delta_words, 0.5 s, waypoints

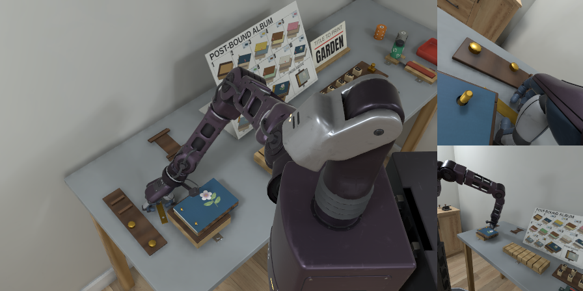R -171 1095 681, 0 100 0, -94 0 -33, 16, tips 14 19 90, 14 59 92, 5 36 62, -8 34 55, -18 33 50. Base. Camera 1895, 0 77 64, 100 0 0

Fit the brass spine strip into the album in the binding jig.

R right 1 down 5 tipaway 0 close 1t500502500i500497500m500500499r500500499l501500500 B500500501
